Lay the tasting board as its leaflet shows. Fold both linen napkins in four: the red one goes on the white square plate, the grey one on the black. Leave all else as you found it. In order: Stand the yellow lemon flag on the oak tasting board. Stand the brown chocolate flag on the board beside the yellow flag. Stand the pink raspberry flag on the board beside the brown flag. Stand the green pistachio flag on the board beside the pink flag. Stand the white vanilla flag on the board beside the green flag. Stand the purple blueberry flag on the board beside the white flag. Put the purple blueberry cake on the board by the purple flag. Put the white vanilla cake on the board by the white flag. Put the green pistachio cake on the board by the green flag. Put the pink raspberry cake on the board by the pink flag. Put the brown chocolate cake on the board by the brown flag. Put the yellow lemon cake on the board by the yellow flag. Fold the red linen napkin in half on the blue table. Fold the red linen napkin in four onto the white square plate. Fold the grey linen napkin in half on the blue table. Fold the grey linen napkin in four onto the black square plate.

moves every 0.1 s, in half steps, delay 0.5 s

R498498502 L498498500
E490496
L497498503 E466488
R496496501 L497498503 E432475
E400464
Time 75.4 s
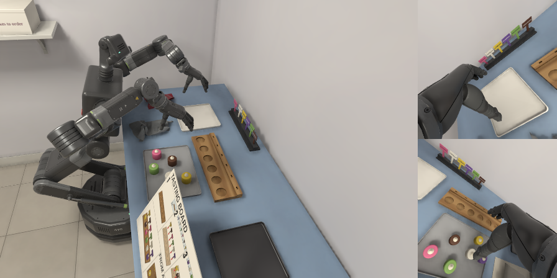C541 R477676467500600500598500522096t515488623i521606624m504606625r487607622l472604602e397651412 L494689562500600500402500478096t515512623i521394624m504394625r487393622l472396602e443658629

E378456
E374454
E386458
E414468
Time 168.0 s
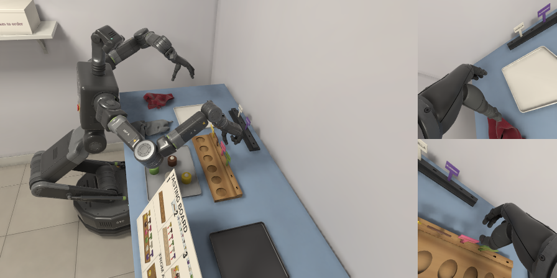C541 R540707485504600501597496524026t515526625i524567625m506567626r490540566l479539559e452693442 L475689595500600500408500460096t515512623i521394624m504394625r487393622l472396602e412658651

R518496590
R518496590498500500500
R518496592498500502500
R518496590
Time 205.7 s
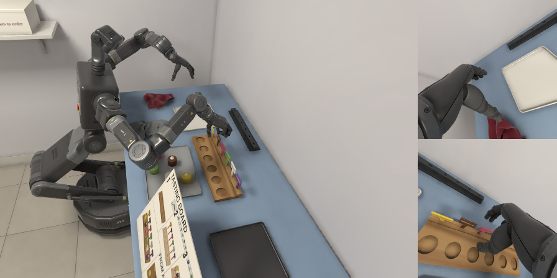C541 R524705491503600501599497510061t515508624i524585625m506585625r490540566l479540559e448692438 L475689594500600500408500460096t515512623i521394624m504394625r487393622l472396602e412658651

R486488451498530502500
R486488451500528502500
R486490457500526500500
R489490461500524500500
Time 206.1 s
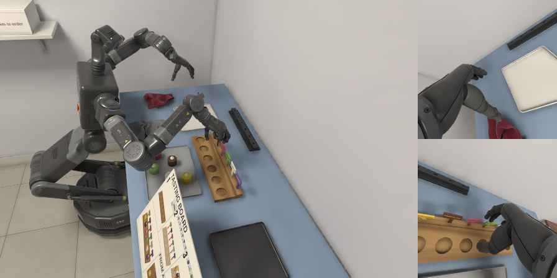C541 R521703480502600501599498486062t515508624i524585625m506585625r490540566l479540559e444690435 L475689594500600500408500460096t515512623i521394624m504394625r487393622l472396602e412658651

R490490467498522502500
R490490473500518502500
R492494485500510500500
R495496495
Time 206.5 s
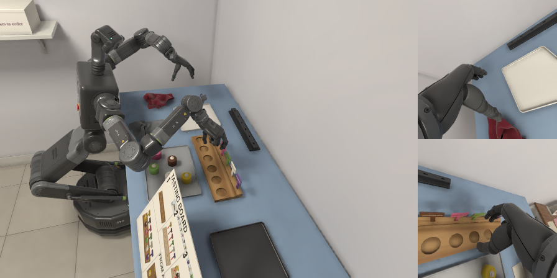C541 R518701470501600500594500466062t515508624i524585625m506585625r490540566l479540559e441688433 L475689594500600500408500460096t515512623i521394624m504394625r487393622l472396602e412658651

hold
hold
B499500500
B492498500
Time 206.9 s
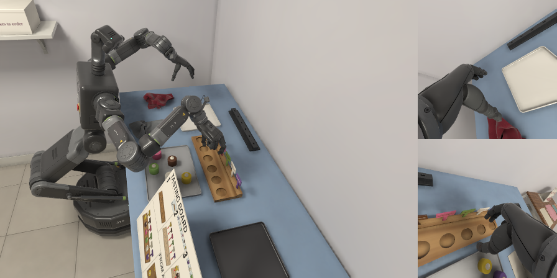C541 R517700463500600501588500453062t515508624i524585625m506585625r490540566l479540559e440688432 L475689594500600500408500460096t515512623i521394624m504394625r487393622l472396602e412658651

B479494500
B465489500
B453485500
B445482500
B442481501
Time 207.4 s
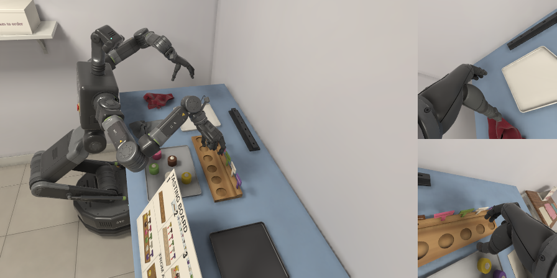C541 R517700463500600500588500452062t515508624i524585625m506585625r490540566l479540559e439688432 L475689594500600500408500460096t515512623i521394624m504394625r487393622l472396602e412658651

B444482501
B451485500
B461488500
B475492500
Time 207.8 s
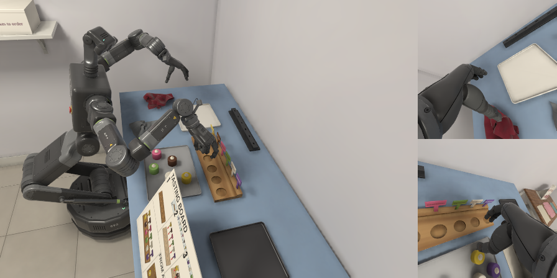C541 R506700455500600500588500453062t515508624i524585625m506585625r490540566l479540559e428687422 L465689586500600500408500460096t515512623i521394624m504394625r487393622l472396602e402658642

hold
hold
hold
hold
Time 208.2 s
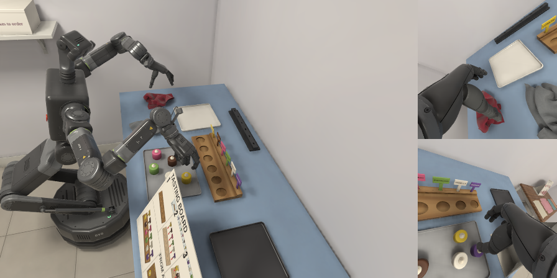C541 R488700438500600501588500453062t515508624i524585625m506585625r490540566l479540559e411688407 L446689569500600500408500460096t515512623i521394624m504394625r487393622l472396602e383658627

hold
hold
hold
hold
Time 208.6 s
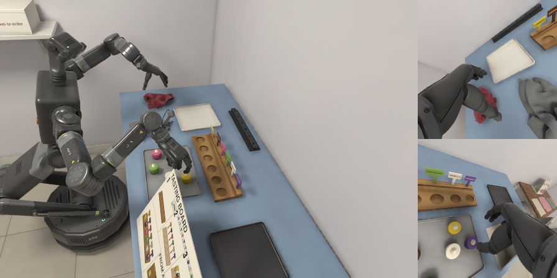C541 R484700435500600500588500453062t515508624i524585625m506585625r490540566l479540559e406688403 L442689566500600500408500460096t515512623i521394624m504394625r487393622l472396602e378659623

hold
hold
R496500501
R489520495
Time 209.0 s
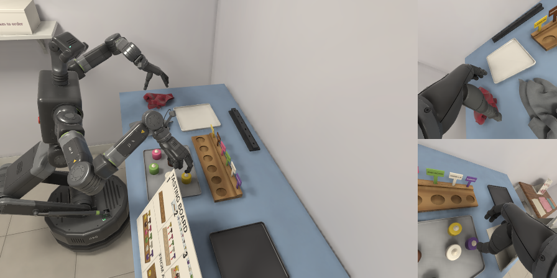C541 R483700434500600500588500453062t515508624i524585625m506585625r490540566l479540559e406687403 L441689565500600500408500460096t515512623i521394624m504394625r487393622l472396602e379658622

R481542492
R476560487
R472568487
R474564487
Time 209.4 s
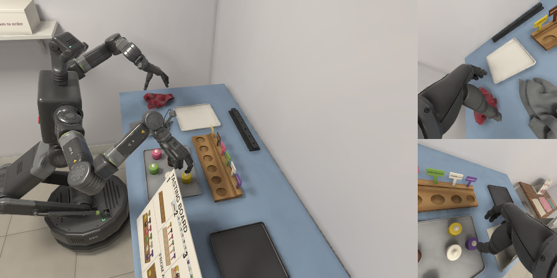C541 R484700434500600500588500453062t515508624i524585625m506585625r490540566l479540559e406688403 L442689566500600500408500460096t515512623i521394624m504394625r487393622l472396602e378658622

R479556491500500500500
R487544494
R494532499
R496530501
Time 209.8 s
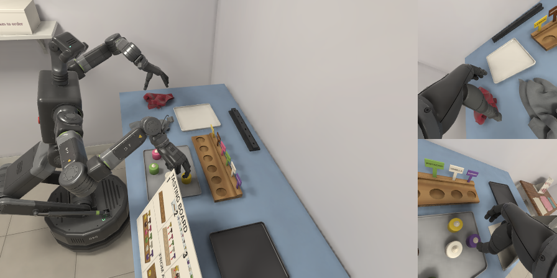C541 R481708433500600500588500453062t515508624i524585625m506585625r490540566l479540559e399685399 L442689566500600500408500460096t515512623i521394624m504394625r487393622l472396602e378658622

R498532500
R498530500
R498526502
R496514502
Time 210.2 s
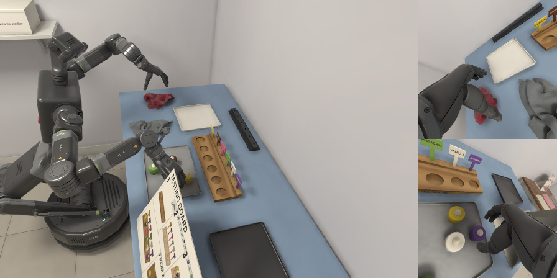C541 R477720431500600500588500453062t515508624i524585625m506585625r490540566l479540559e391681396 L442689566500600500408500460096t515512623i521394624m504394625r487393622l472396602e378658622

hold
R498498500
Rt500504500i500497500m500497500
Rt500506500i500495500m500495500
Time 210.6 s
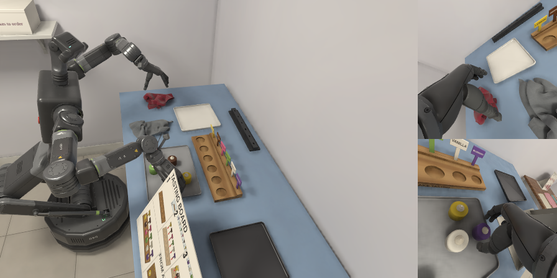C541 R477727430500600500588500453062t515508624i524585625m506585625r490540566l479540559e390681396 L442689566500600500408500460096t515512623i521394624m504394625r487393622l472396602e378658622

Rt500506500i500495500m500495500
Rt500505500i500495500m500495500
Rt500504500i500495500m500495500
Rt500504500i500495500m500495500
Rt500504500i500495500m500495500
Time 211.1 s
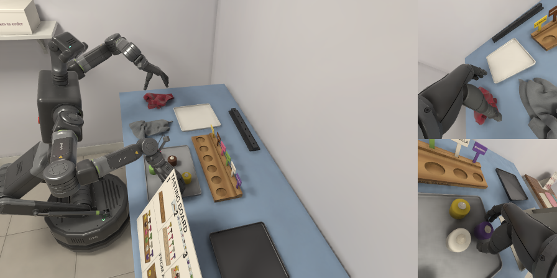C541 R477730431500600500588500453060t515509624i524584625m506584625r490540566l479540559e390681396 L442689566500600500408500460096t515512623i521394624m504394625r487393622l472396602e378658622

Rt500504500i500495500m500495500
Rt500504500i500495500m500495500
Rt500499500i500495500m500499500
Rt500504499i500499499m500498499
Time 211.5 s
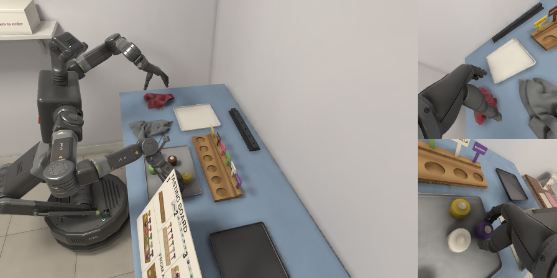C541 R477730431500600500588500453045t515516624i524577625m506577625r490540566l479540559e390681396 L442689566500600500408500460096t515512623i521394624m504394625r487393622l472396602e378658622

Rt501510498i499498499m500496498r500500498l500500498
Rt501515497i499496499m500494498r500500497
Rt501513498i499495499r500500497l501500497
Ri499493499m500493498r500500497
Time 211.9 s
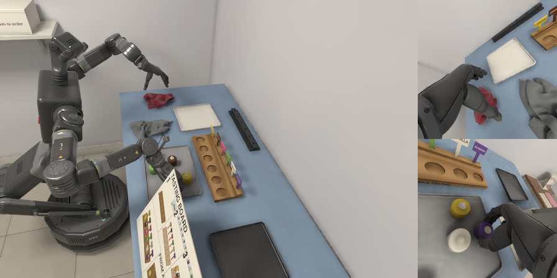C541 R477730431500600500588500453038t515519625i524571626m506572626r490540566l479540559e390681396 L442689566500600500408500460096t515512623i521394624m504394625r487393622l472396602e378658622

Rr500500497l501501498
Rr500500497l500500498
R498494500t500511498r500500497l500500498
R498484500
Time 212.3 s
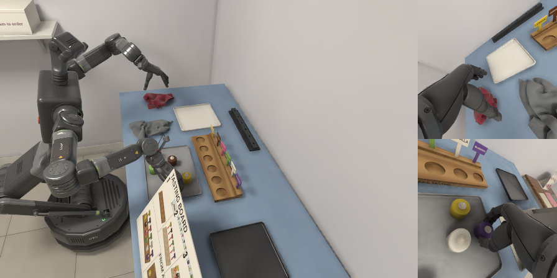C541 R477730431500600500588500453035t515521624i524571625m506572625r490540564l478540558e390681396 L442689566500600500408500460096t515512623i521394624m504394625r487393622l472396602e378658622

R498472500t500512498i500494499m500494499r500501497l500501498
R496460502
R498454502
R498454500t501511498m499493498r499501499l500501498
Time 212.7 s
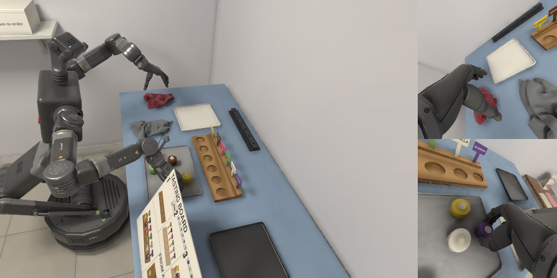C541 R477730431500600500588500453032t515522624i523569625m507570625r490540560l479540555e390681396 L442689566500600500408500460096t515512623i521394624m504394625r487393622l472396602e378658622

R498454500
R498456502
R498464502m500494498r500502499
R496478501
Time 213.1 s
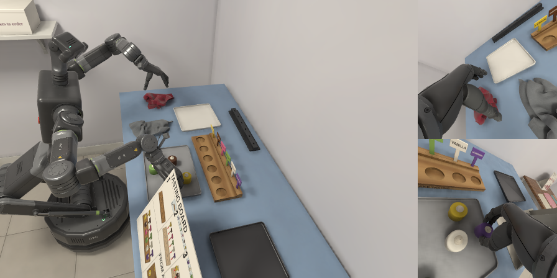C541 R477724431500600500588500453030t515523624i524569625m507569625r490541557l479541552e390681396 L442689566500600500408500460096t515512623i521394624m504394625r487393622l472396602e378658622

hold
hold
hold
R516498502
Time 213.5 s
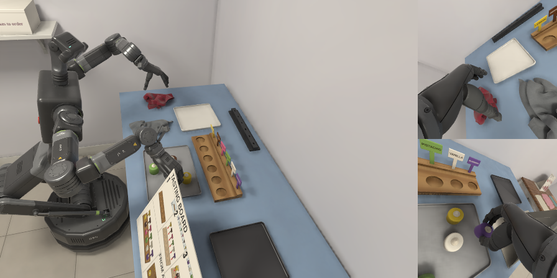C541 R477716431500600500588500453030t515524624i524568625m506568625r490542556l478542551e392681396 L442689566500600500408500460096t515512623i521394624m504394625r487393622l472396602e378658622

R536500501
R555502501
R563502502
R569502501
R571502503
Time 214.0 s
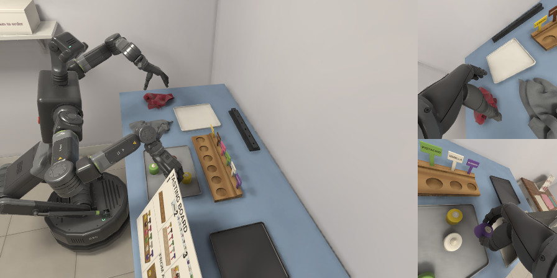C541 R477714430500600500588500453029t515524624i524568625m506568625r490543556l478542551e392682396 L442689566500600500408500460096t515512623i521394624m504394625r487393622l472396602e378658622

R577502502e562528542
R579502502e565520548
R579500502
R577502502
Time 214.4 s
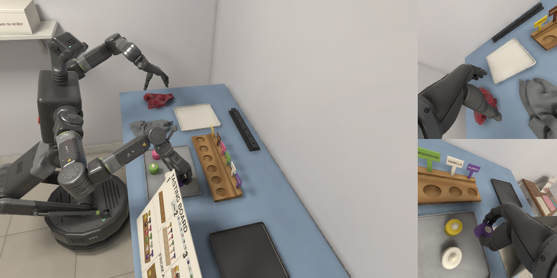C541 R487715431500600500588501453029t515524624i524568625m506568625r490543556l478542551e401687400 L442689566500600500408500460096t515512623i521394624m504394625r487393622l472396602e379658622

R571500501
R564500500
R557500501
R547502502
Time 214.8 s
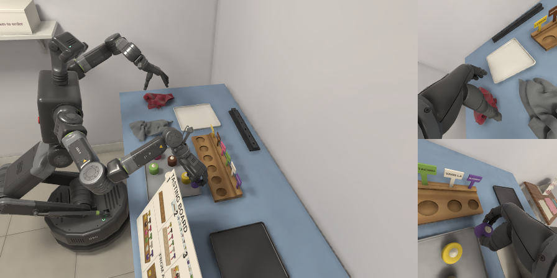C541 R503716431499600501588501453029t515524624i524568625m506568625r490543556l478542551e414693409 L442689566500600500408500460096t515512623i521394624m504394625r487393622l472396602e378658622

R530506500
R518510500
R512516500t502511498
R512520500
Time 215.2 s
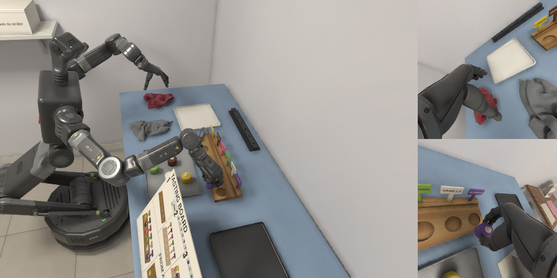C541 R519717431499600501588501453029t515524624i524568625m506568625r490543556l478542551e426695420 L442689566500600500408500460096t515512623i521394624m504394625r487393622l472396602e378658622

R512520500
R510516501
hold
R498498500
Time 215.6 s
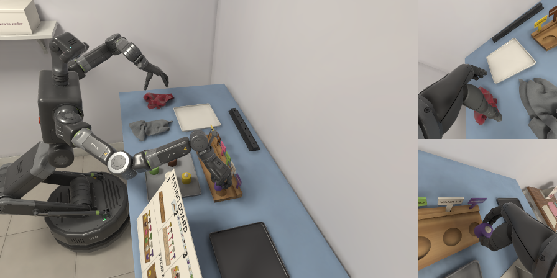C541 R526719431500600500588501453029t515524624i524568625m506568625r490543556l478542551e431695427 L442689566500600500408500460096t515512623i521394624m504394625r487393622l472396602e378658622

hold
hold
R496500502t501509498m499496499
R497504504t500507498i500497499m499497499
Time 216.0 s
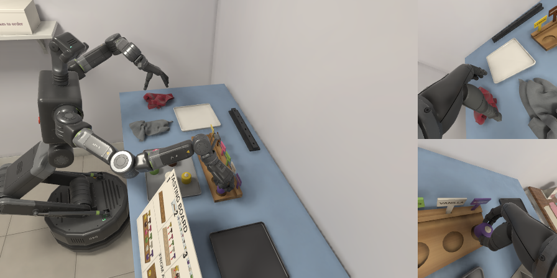C541 R529724431500600500588500453029t516524624i524568625m506568625r490543556l478542551e432696429 L442689566500600500408500460096t515512623i521394624m504394625r487393622l472396602e378658622

R496506502t500506499
R496504501t500505499m500498499r500500501l500500501
R496506501t500504500i500498500r500499501
R498506502r500499502l501499502
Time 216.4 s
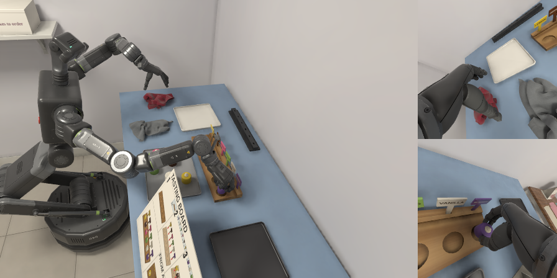C541 R529724431500600500588500453029t516524624i524568625m506568625r490543556l478542551e432696429 L442689566500600500408500460096t515512623i521394624m504394625r487393622l472396602e378658622

R498506502t500504499m500499500
R498504502r500500502
Ri499498500l500500501
Rr500499501l500500501
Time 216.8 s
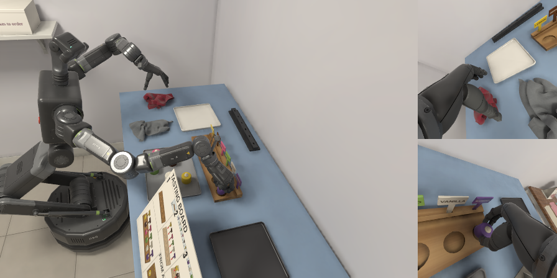C541 R529726431500600500588500453030t515523624i524568625m506569625r490543556l478542551e432697429 L442689566500600500408500460096t515512623i521394624m504394625r487393622l472396602e378658622

R496496501r500499501
Rt500504499i500498499l501500501
Rt500503500l500500501
Rt500501500i500499500m500499500l500500499
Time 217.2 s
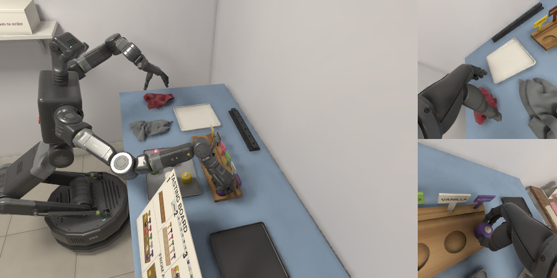C541 R529728431500600500588500453032t515522624i524569625m506569625r490542558l479541553e432698429 L442689566500600500408500460096t515512623i521394624m504394625r487393622l472396602e378658622

Rt500499500i500501500m500501500l500500499
Ri500502500m500502500
Rt500499500i500502500m500502500
Rt500498500i500503500m500503500
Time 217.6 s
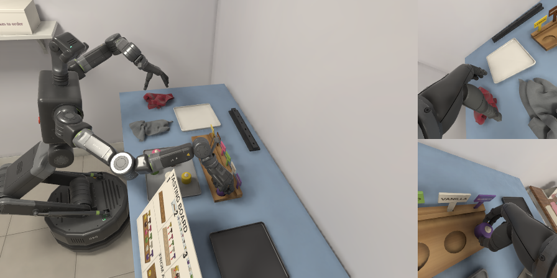C541 R529728431500600500588500453032t515522624i524569626m506570625r490541560l479541554e431698429 L442689566500600500408500460096t515512623i521394624m504394625r487393622l472396602e378658622

Rt500494500i500507500m500506500r500500501l500500501
Rt500489500i500512500m500511500r500500502l500499503
Rt500491500r500498503l500499504
Rt500496500i500505500r500498503l501499504
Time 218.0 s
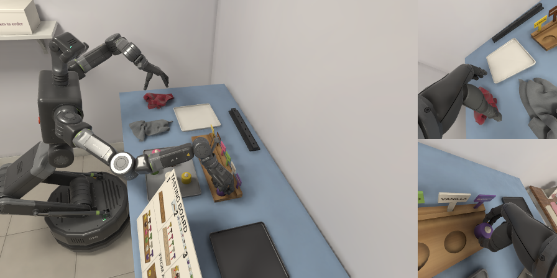C541 R529728431500600500588500453035t515520624i524571625m506571626r490541560l478541553e431698429 L442689566500600500408500460096t515512623i521394624m504394625r487393622l472396602e378658622

Rr500499503
hold
R496494501l500500501
R496484501r500501501l500500501
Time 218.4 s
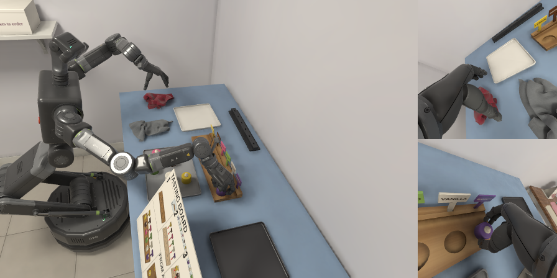C541 R529728431500600500588500453049t515514624i524579626m506578626r490541561l478540555e431698429 L442689566500600500408500460096t515512623i521394624m504394625r487393622l472396602e378658622

R496472501r500501501
R494462501
R494458501r500500501
R494460501
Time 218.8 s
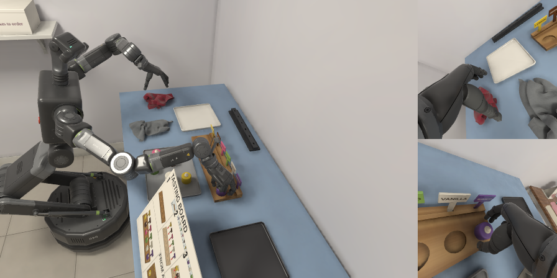C541 R529728431500600500588500453058t515510624i524583626m506583626r490540565l479539559e431698429 L442689566500600500408500460096t515512623i521394624m504394625r487393622l472396602e378658622

R496466501
R496478501
hold
hold
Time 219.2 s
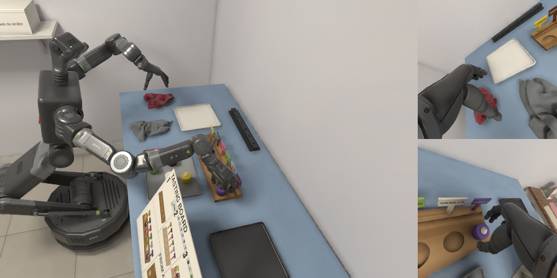C541 R529723431500600500588500453058t515510624i524583626m506583626r490540566l479539559e432696429 L442689566500600500408500460096t515512623i521394624m504394625r487393622l472396602e378658622

hold
R477498507t500499500i500501500m500501500
R453496514
R434496517e461506447
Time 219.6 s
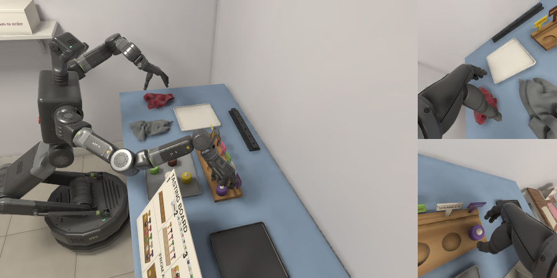C541 R529717431500600500588500453058t515510624i524583626m506583626r490540566l479539559e433694430 L442689566500600500408500460096t515512623i521394624m504394625r487393622l472396602e378658622

R422496520
R412498523
R409498526
R405496528
R403496529
